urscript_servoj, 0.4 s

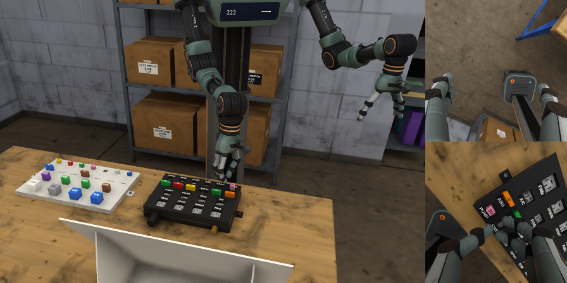R joints 22 -6 71 -10 -88 60, 556 -202 68, 8 -7 -99, 53 -84 10, 7, tips 0 -13 143, 12 17 147, -12 5 143. L joints 22 20 93 21 -115 91, 511 354 204, 0 0 -100, 0 -100 0, 126, tips 0 75 145, 12 -74 147, -12 -74 147. Torso joints 916. Base. Camera 1397 -465 678, -85 22 -48, 24 97 1
servoj([0.3866, -0.1127, 1.2349, -0.1762, -1.5439, 1.0420]) # right
rq_move(240) # right
set_thumb([0.000, -0.013, 0.143]) # right
set_index([0.012, 0.017, 0.147]) # right
set_middle([-0.012, 0.005, 0.143]) # right
servoj([0.3823, 0.3541, 1.6294, 0.3641, -2.0072, 1.5931]) # left
rq_move(0) # left
set_thumb([0.000, 0.075, 0.145]) # left
set_index([0.012, -0.074, 0.147]) # left
set_middle([-0.012, -0.074, 0.147]) # left
set_torso([0.916])
set_base([0.000, 0.000, 0.0000])

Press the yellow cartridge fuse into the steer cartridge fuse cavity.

servoj([0.2215, 0.0850, 1.4962, 0.0157, -1.6384, 0.9915]) # right
rq_move(208) # right
set_thumb([0.000, -0.021, 0.145]) # right
set_index([0.012, 0.020, 0.147]) # right
set_middle([-0.012, 0.020, 0.146]) # right
servoj([0.3827, 0.3536, 1.6272, 0.3632, -2.0057, 1.5924]) # left
set_base([0.000, 0.000, 0.0004])
